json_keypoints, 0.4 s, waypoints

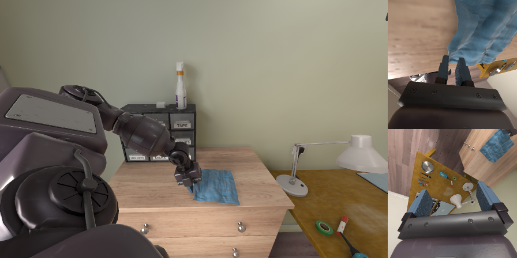R 459 14 566, 0 0 -100, 0 100 0, 94. L 415 388 45, 22 -22 -95, 67 -67 31, 18. Camera 130 69 497, 61 69 -40, 75 -66 0
{"right": {"points": [459.5, 13.5, 686.0, 459.5, -43.4, 566.0, 459.5, 70.6, 566.0]}, "left": {"points": [388.3, 414.7, 158.7, 428.0, 375.6, 50.7, 402.6, 401.2, 38.8]}}

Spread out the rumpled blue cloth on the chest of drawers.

{"right": {"points": [459.3, 13.6, 686.5, 459.2, -43.4, 566.4, 459.2, 70.6, 566.5]}, "left": {"points": [407.5, 421.7, 175.8, 438.5, 377.1, 65.9, 413.6, 418.6, 53.4]}}
